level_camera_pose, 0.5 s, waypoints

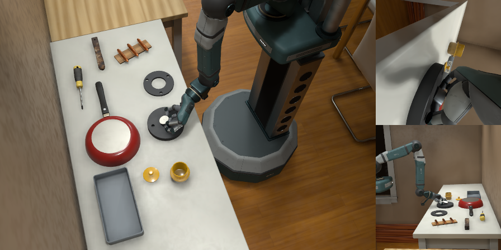R -70 1270 747, -86 51 -3, 3 -2 -100, 21, tips 17 22 106, 17 72 108, 6 45 63. Base. Camera 1293, 1 87 50, 100 -2 0
R482817437414551497503498400021t500500500i500500500m500500500 B500500500

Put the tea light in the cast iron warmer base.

R483818437414551496504498400032t499490501i499506500m500499510 B500500499
